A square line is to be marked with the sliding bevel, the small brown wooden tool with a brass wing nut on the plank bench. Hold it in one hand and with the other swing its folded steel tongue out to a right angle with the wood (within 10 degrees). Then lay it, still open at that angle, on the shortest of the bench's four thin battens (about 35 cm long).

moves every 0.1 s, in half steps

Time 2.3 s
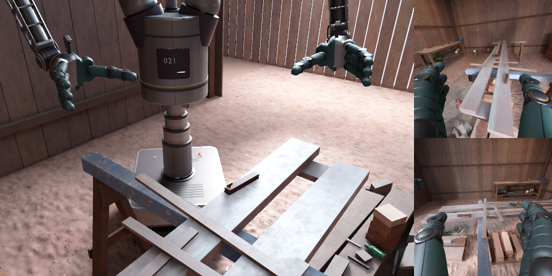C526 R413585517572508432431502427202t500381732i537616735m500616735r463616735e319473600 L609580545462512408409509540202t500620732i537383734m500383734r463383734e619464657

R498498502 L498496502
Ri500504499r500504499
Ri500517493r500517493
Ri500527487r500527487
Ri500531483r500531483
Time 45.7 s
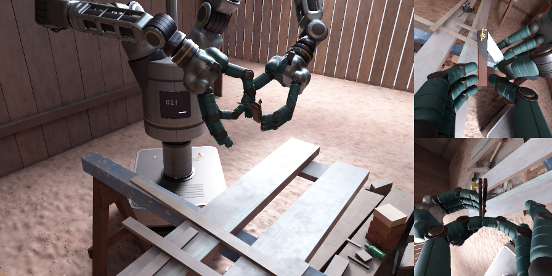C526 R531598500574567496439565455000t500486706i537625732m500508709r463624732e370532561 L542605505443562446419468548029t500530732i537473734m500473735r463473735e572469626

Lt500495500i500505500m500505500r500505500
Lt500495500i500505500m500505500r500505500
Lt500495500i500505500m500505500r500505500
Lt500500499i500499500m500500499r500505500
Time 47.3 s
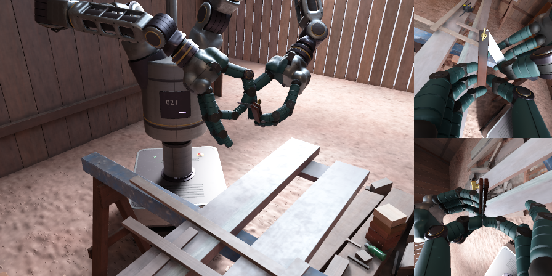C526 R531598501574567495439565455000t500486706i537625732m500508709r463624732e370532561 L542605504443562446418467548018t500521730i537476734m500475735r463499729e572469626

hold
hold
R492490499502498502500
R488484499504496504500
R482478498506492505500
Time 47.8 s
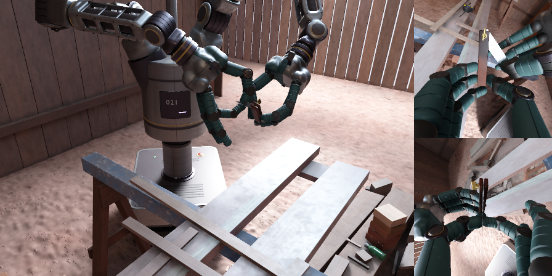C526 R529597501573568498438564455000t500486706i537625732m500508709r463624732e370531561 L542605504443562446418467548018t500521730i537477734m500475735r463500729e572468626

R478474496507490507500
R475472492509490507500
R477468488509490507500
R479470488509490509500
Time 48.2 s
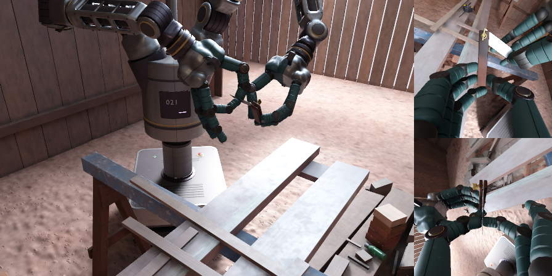C526 R525592500570571507438565455000t500486706i537625732m500508709r463624732e374532560 L542605504443562446418467548018t500521730i537477735m500475735r463500729e572468626

R483470488509488509500
R485470487507490509500
R485470483507490507500
R486470481507490507500
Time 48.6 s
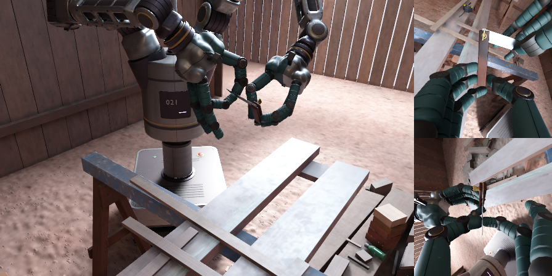C526 R522587497565574517438564455000t500486706i537625732m500508709r463624732e382531558 L542605504443562446418467548018t500521730i537477735m500475735r463500729e572468626

R488472481507490507500 Lt500481492m500519493
R491478485505492506500
R495482490506494505500
hold
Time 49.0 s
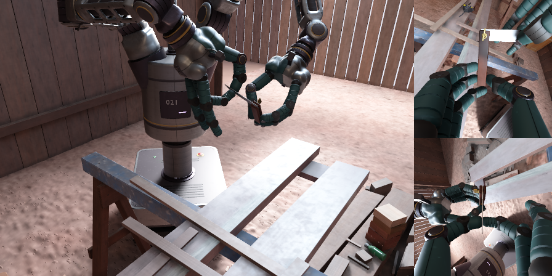C526 R520583494561576524438564455000t500486706i537625732m500508709r463624732e391530556 L542605505443562446418467548018t500521730i537477735m500475735r463500729e572468626

hold
hold
hold
hold
hold
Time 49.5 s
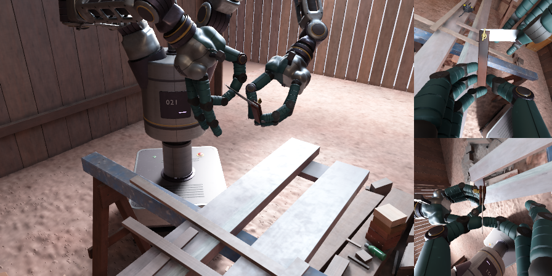C526 R520584494561576524438564454000t500486706i537625732m500508709r463624732e392530556 L542605504443562446418467548018t500521730i537477734m500475735r463500729e572468626

hold
hold
hold
hold
hold
hold
hold
Lt500482492m500520492
hold
hold
hold
hold
hold
hold
hold
hold
hold
hold
hold
hold
hold
hold
hold
hold
hold
hold
hold
Lt500483493i500516494m500521492
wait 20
Lt500483494m500522491
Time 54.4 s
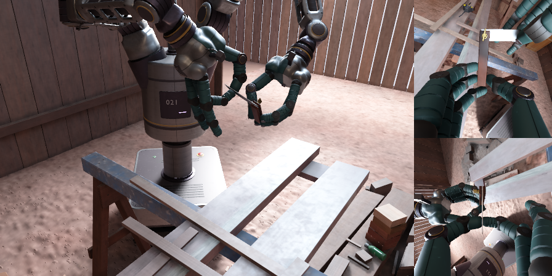C526 R520584494561576524438564454000t500486706i537625732m500508709r463624732e392530556 L542605504443562446418467548018t500521730i537477734m500475735r463500729e572469626

hold
hold
hold
hold
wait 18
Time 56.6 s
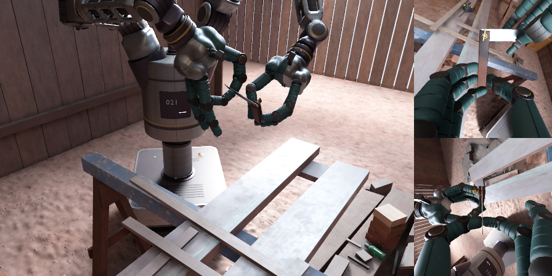C526 R520583494561576524438564454000t500485707i537625732m500509710r463624732e392530556 L542605505443562446419467548018t500522731i537477734m500476735r463500729e572469626

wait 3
Rt500511494m500481489
Rt500504498m500492496
Rt500499500m500499500
Rt500499500m500501500
R498496502t500498499m500501499
Rt500498499m500502499
Rt500495500i500505498m500505500r500505498
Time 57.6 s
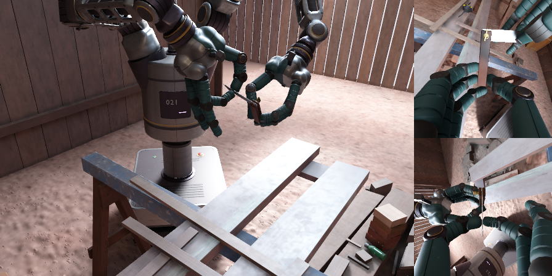C526 R520583494561576524438564454000t500483706i537625732m500511710r463624732e392530556 L541605505443562446419467548018t500522731i537479734m500476735r463500729e572469626

Rt500489501i500521489m500514500r500521489
Rt500484502i500522487m500521500r500525485 Li500512495m500522491
Rt500482501i500521486m500521500r500522486
Rt500484509i500520486m500517508r500519486
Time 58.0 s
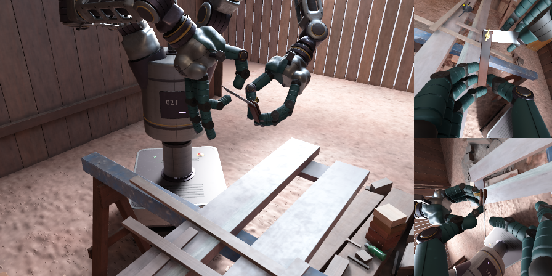C526 R521583494561576524438564454035t500468708i537647719m500531710r463649719e392530556 L541605505443562446419468548018t500522731i537479734m500476734r463500729e572469626

Rt500484518m500513515r500514489
Rt500491513i500509492m500506512r500509492
Rt500495507i500504497m500503507
Rt500497502m500500502r500502498
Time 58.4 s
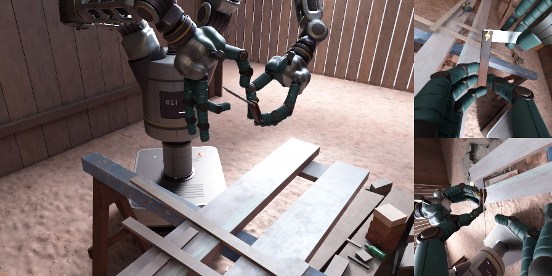C526 R520583494561576524438564454062t500454723i537662708m500544724r463663708e392530556 L542605505443562446419468548018t500522731i537479734m500476734r463500729e572468626

Rt500499500
Rt500501497
Rr500501500
hold
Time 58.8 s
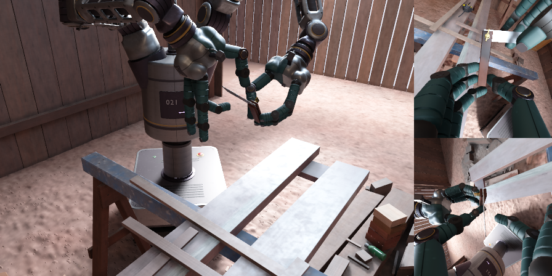C526 R520583494561576524438564454063t500453723i537664707m500544725r463664706e392530556 L542605505443562446419468548018t500522731i537479734m500476734r463500729e572468626

hold
R496494502
R484480497
R469460491
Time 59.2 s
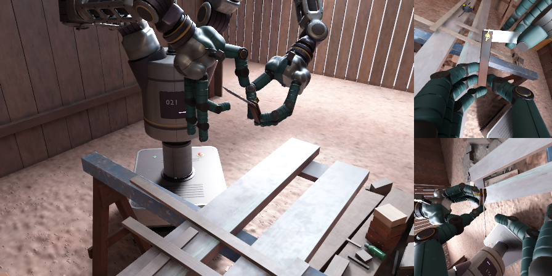C526 R520583494561576524438564454062t500453723i537664707m500544725r463664707e392530556 L542605504443562446419468548018t500522731i537479734m500476734r463500729e572469626

R453448490496502502500
R444446495494502501500 L496496502500500498500
R438448501490504503500 L492502503508492495500
R432450502488506503500 L488510503517482489500
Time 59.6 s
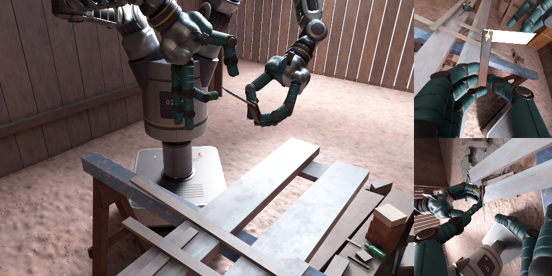C526 R510573492561577519437561453062t500453723i537664707m500544725r463664707e384523559 L542606505445564446418468546018t500522731i537479733m500476734r463500729e571468626

R431460512484508505500e425452536 L484514503523474486500
R436478519480510504500e416452543 L486516501525472484500
R451504530475512506500 L486516501525474484500
R467524537473512506500 L486516499525474484500
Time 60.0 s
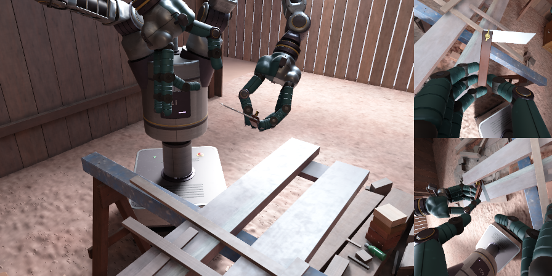C526 R498569494558581503431552450062t500453723i537664707m500544725r463664707e367513568 L539611505460577450408469525018t500522731i537479733m500476734r463500729e561462625

R484544545473514506500 L486516499524474482500e421482465
R494556548471514506500 L484516497524476482500e417486461
R502564550471514508500 L486518497523476484500e408492454
R503566552469514507500 L486516497523476484500e394496449
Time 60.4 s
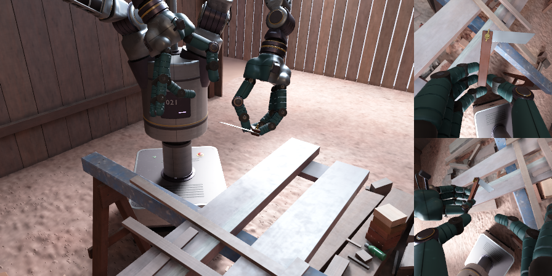C526 R496581502554582481424538448062t500453723i537664707m500544725r463664707e356501579 L537615505476588459403476505018t500522731i537479733m500476734r463500729e545459618

R504564551471514506500 L488516497521476484500t500482492i500511496e392502448
R504560549473512506500 L488514497519478484500e392508448
R502554544475512506500e561408537 L490514499519480486500
R503548540479510506500e564426526 L490514499517482487500
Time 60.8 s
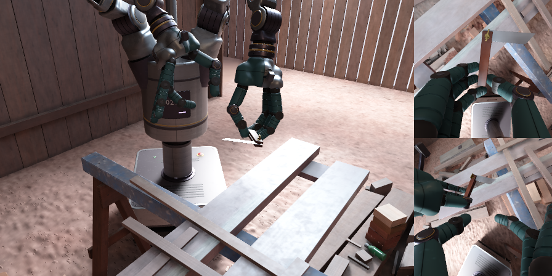C526 R496594510548579461418525449062t500453723i537664707m500544725r463663707e362483588 L536619505490595470402485487018t500522731i537479734m500476734r463500729e526459610

R501542538481510506500 L492512499515484487500
R501542534481510506500e539494485 L492512497515484487500
R503550536479510506500 L488514497517484487500
R505556539477512506500 L488516497519480488500
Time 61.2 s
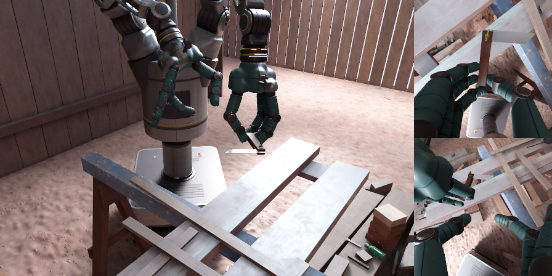C526 R496603516542574447414515452062t500453723i537664707m500544725r463663707e369479588 L535623504499598480404494474018t500522731i537479734m500476734r463500729e509464602

R506562543473514508500 L488518497519478486500
R508568545469516507500 L488522497521478484500
R509558541473514506500 L490528497521478484500
R506532525 L492538497519480486500
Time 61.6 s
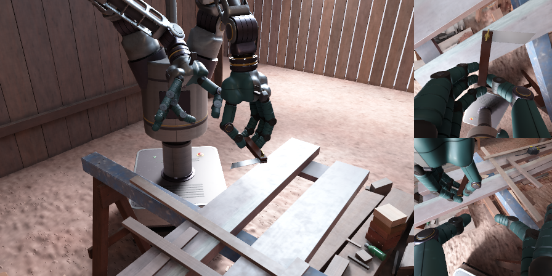C526 R497616524533564430409502459062t500453723i537664707m500544725r463663707e379495572 L533627504510599496409508460018t500522731i537479734m500476734r463500729e492475592

R501506508496504502500 L494548499515486489500
L494556501509492493500
L498562504504496496500
L500562502
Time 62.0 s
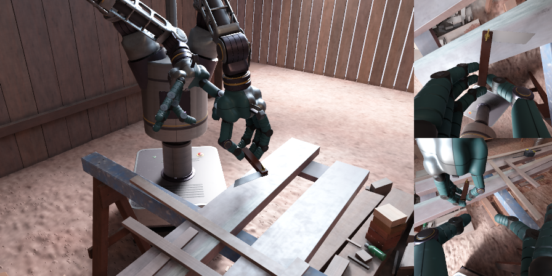C526 R497617525532562429408501460062t500453723i537664707m500544725r463663707e382497570 L532639504516599506413517454018t500522731i537479734m500476734r463500729e485487584

R500498500 L502556502
L500544502
L500530502
L498512502
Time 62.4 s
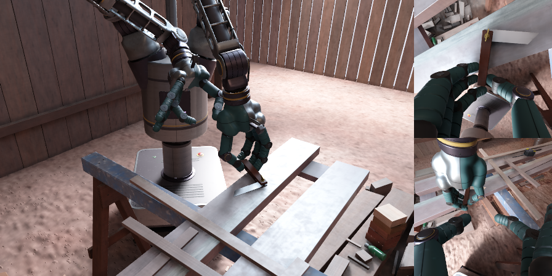C526 R497617525532563429408501460062t500453723i537664707m500544725r463663707e382497570 L533649504516599506413517454018t500522731i537479734m500476735r463500729e485493580

L500500502498500500500i500511496m500523490
L500496502
hold
hold
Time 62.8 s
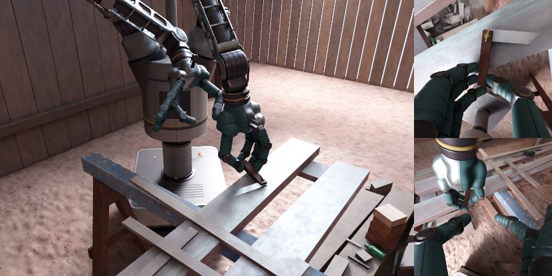C526 R497617525532563429408501460062t500453723i537664707m500544725r463663707e382497570 L532649504516599505413516453018t500522731i537479733m500476735r463500729e485493580

hold
hold
R502498502 L502496502
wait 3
Rt500498501m500503501
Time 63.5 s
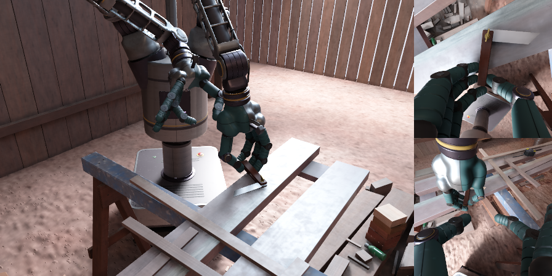C526 R498617525532563429408501460062t500453723i537664707m500544725r463663707e382497570 L533649504516599505413516453018t500522731i537479733m500476735r463500729e485493580

Rt500482509m500518508
Rt500456514m500542513
Rt500443510m500557509
Rt500447501m500550500
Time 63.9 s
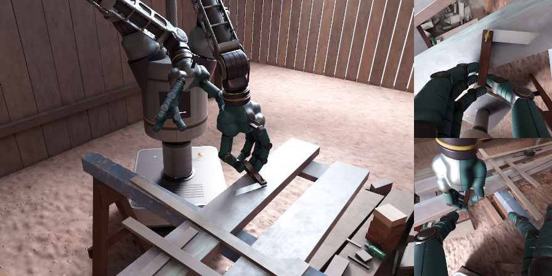C526 R498617525532563429408501460162t500405736i537664707m500596738r463663707e382497570 L533649504516599505413516453018t500522731i537479733m500476735r463500729e485493580

Rt500467496m500531496 Li500510497
Rt500484496
Rt500494498
Rt500496499
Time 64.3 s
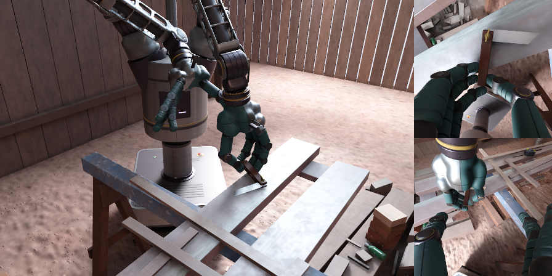C526 R498617525532563429408501460202t500383733i537664707m500616735r463663707e382497570 L533649504516599505413516453018t500522731i537479734m500476735r463500729e485493580

hold
hold
L500500502504500498500
L500502500508500499500
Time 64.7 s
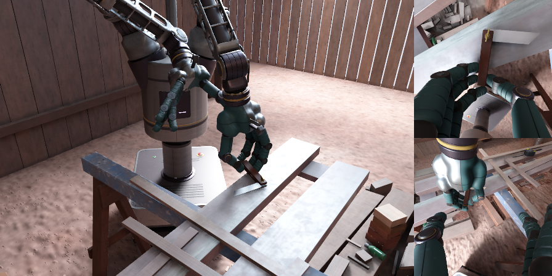C526 R498617525532563429408501460202t500380732i537664707m500616735r463663707e382497570 L533649504516598506413517454018t500522731i537479734m500476735r463500729e485493580

hold
hold
R502496500
hold
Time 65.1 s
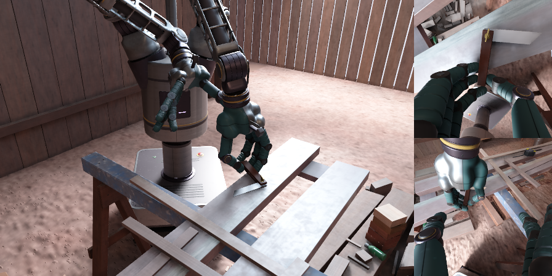C526 R498617525532563429408501460202t500380732i537664707m500616735r463663707e382497570 L533650504517598508413518454018t500522731i537479733m500476735r463500729e485495579

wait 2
Rt500503500m500497500 Lt500487495i500507498m500518492
Rt500509500m500492500 Lt500495498i500502499m500506498
Rt500512500m500488500 Lt500501500i500499500m500499500r500499500
Rt500510500m500489500 Lt500501500i500499500m500499500r500498500
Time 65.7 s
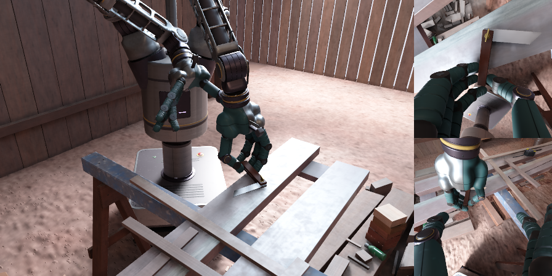C526 R498617525532563429408501460190t500389732i537664707m500608735r463663707e382497570 L532650504517598508413518454020t500523731i537479733m500475735r463500729e485495579

Rt500508500m500489500 Lt500501500i500498500m500498500r500497500
Rt500507500m500489500 Lt500502500i500497500m500497500r500497500
Rt500506499m500489499 Lt500505500i500493501m500493500r500491502
Rt500507499m500489500 L502498502t500513500i500485501m500486500r500478504
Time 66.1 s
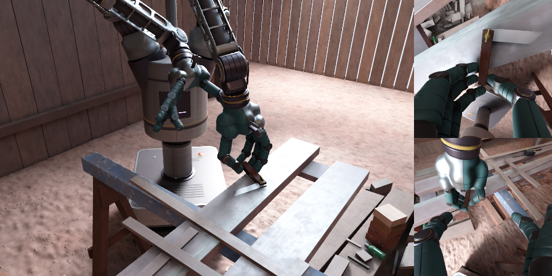C526 R498617525532563429408501460166t500398733i537664707m500593735r463663707e382497570 L532650504517598508413519454025t500526732i537476733m500474734r463496729e485495579

Rt500507499m500488500 Lt500517500i500480501m500481500r500478503
Rt500508500m500488500 Lt500518500i500476500m500479500r500472503
Rt500509500m500488500 Lt500513500i500486500m500487500r500475502
Rt500509500m500488500 Li500496500m500496500
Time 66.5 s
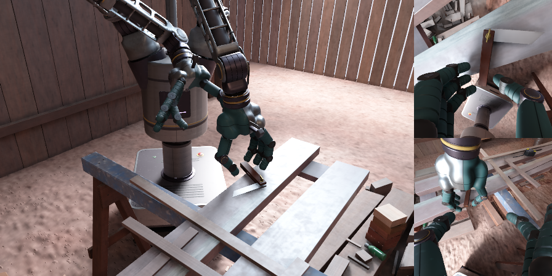C526 R498617525532563429408501460143t500407732i537664707m500578734r463663707e382497570 L533650504516598509413519454066t500545732i537452734m500452734r463464734e485495579

Rt500509500m500488500 Li500502501m500502501r500491501
Rt500510500m500488500 Lr500496500
Rt500510500m500488500 Lm500502500
Rt500510500m500488500 Li500501500r500499500
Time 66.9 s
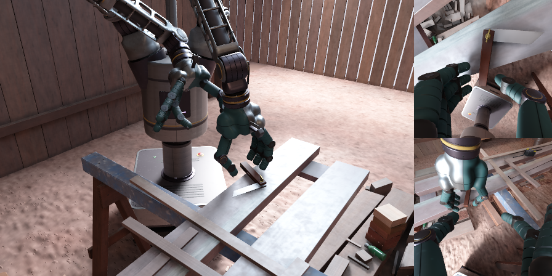C526 R498617525532563429408501460117t500418732i537664707m500563735r463663707e382497570 L533650504516598508413518454067t500548732i537453735m500453735r463454734e485495579

Rt500510500m500488500
Rt500511500m500488500
Rt500510500m500488500
Rt500511500m500488500
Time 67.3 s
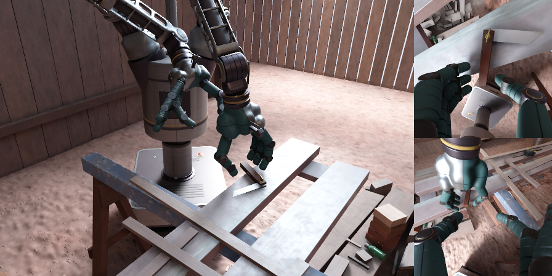C526 R498617525532563429408501460090t500430732i537664707m500549735r463663707e382497570 L533650504516598508413518454066t500548732i537453735m500454734r463454734e485495579

Rt500512500m500489500
Rt500512500m500495500
Rt500512500m500497500
Rt500512500
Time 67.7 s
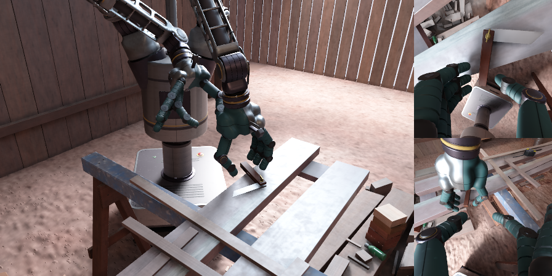C526 R498617525532563429408501460068t500443732i537664707m500539735r463663707e382497570 L533650504516598508413518454066t500548732i537453735m500454734r463454734e485495579

Rt500512500
Rt500512500m500499500
Rt500503499i500499501m500494499
Rt500509497i500495504m500483495r500496503
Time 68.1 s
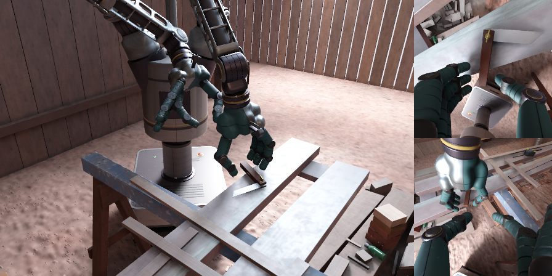C526 R498617525532563429408501460053t500455732i537664707m500537734r463663707e382497570 L533650504516598508413518454066t500548732i537453735m500454734r463454734e485495579

Rt500504500i500500499m500501500r500501499
Rt500507499i500498501m500496499r500500499
Rt500500501i500504497m500509502r500506494
Rm500506502r500506494
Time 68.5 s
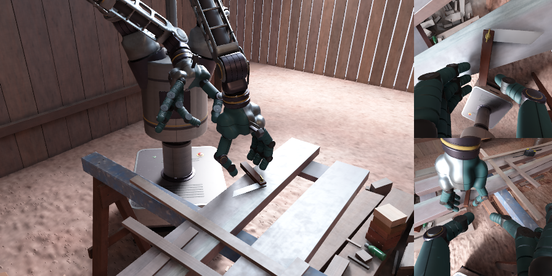C526 R498617525532563429408501460042t500461731i537662708m500532733r463657713e382497570 L533650504516598508413518454066t500548732i537453735m500454734r463454734e485495579

Rr500504496 L500492502
L500474502
Rm500501500 L502454504
Rr500508493 L507440513496504502500
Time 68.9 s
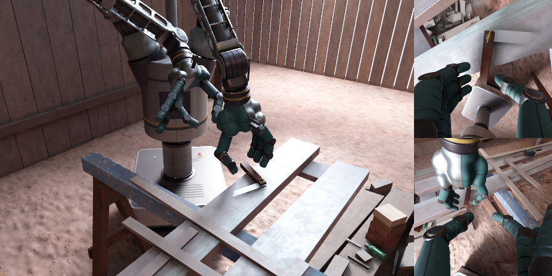C526 R498617524532563429408501460049t500460731i537664706m500537735r463655714e382497570 L533646504516598508413518454066t500548732i537454735m500454734r463454734e485493580

Rr500509492 L514440525492508503500
L529442541488510505500
Rr500506494 L539446556483514507500
Rr500506494 L550448571477518508500e554406573
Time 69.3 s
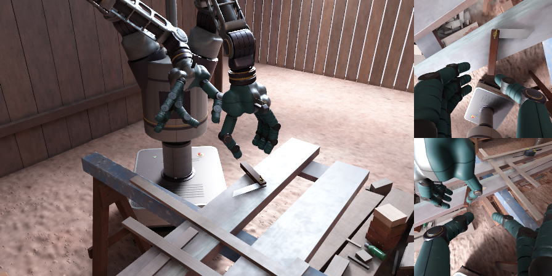C526 R498617525532563429408501460050t500460731i537664707m500538735r463660711e382497570 L537635510514599498409512459066t500549732i537454735m500454734r463454734e491477591

Rr500506494 L555448581475522508500e559408581
L557450581475520508500e569416582
L554452577477520508500e589428582
R500498502 L552458571479518508500e599440581
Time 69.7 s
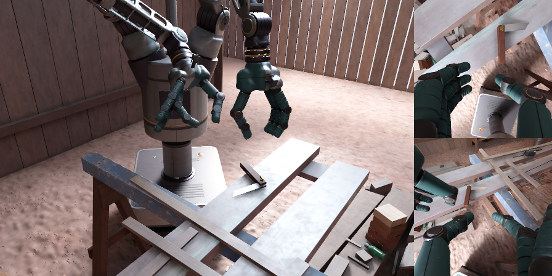C526 R498617525532563429408501460050t500460731i537664707m500538735r463660711e382497570 L548626525506597477404500473067t500549732i537454735m500454734r463454734e507457610

L550462569481518508500e609452584
R504498500 L546464566483516509500e615462588
R523506490498502500500 L546464566483518507500e618470595
R542514480 L547462564481518506500e614478600
